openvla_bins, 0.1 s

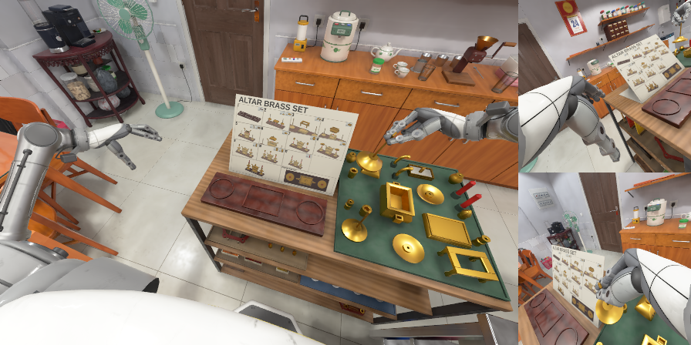R 365 -95 562, -74 45 50, -4 -77 63, 0, tips 17 41 135, 26 53 135, 7 57 134, -11 46 60. L -374 -67 668, 44 47 77, -55 81 -18, 104, tips 9 10 133, 25 -112 135, 6 -113 135, -11 -113 131. Base. Camera 652, 0 -63 -78

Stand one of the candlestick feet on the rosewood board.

116 120 118 128 128 128 0 128 128 128 128 128 128 128 128 128 128 128 128 128 128 128 128 128 128 255 128 128 128 128 128 128 128 128 128 128 128 128 128 128 128
